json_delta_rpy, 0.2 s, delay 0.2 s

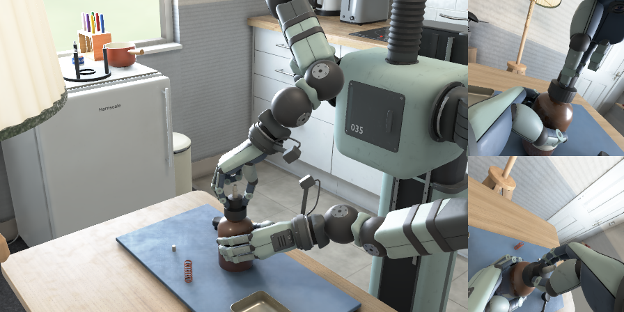R 480 -20 949, 0 0 -100, 77 -64 -1, 19, tips 13 24 104, 20 55 105, 6 56 105, -8 35 48. L 478 -20 873, 17 -92 -35, -98 -18 0, 60, tips 13 -5 105, 18 -78 105, 3 -78 106, -10 -77 102. Base. Camera 1004 659 1417, -56 -73 -40, -79 61 0

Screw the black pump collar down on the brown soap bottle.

{"right": {"grip": 0.26, "thumb": {"thumb_x": -0.9, "thumb_y": -6.1, "thumb_z": 1.0}, "index": {"index_x": 0.1, "index_y": 3.0, "index_z": 1.0}, "middle": {"middle_x": -0.3, "middle_y": 3.0, "middle_z": 1.0}, "ring": {"ring_x": 0.0, "ring_y": -0.5, "ring_z": 1.3}}, "left": {"grip": 0.56}}
